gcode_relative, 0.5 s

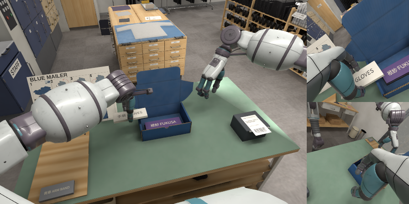R 736 -141 997, 0 0 -100, -42 91 0, 40, tips 22 28 153, 30 88 155, 6 88 154. L 724 242 963, -1 0 -100, -100 0 1, 49, tips 21 -23 153, 29 -92 154, 5 -93 155. Base. Camera 89 253 1535, 76 -14 -64, -21 -98 -3

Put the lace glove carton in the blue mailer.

T1 G91 G1 X0.0 Y0.0 Z0.0 A0.0 B0.0 C0.0 S39.7
T2 G91 G1 X7.0 Y-112.8 Z-5.0 A0.1 B-0.3 C0.1 S34.3
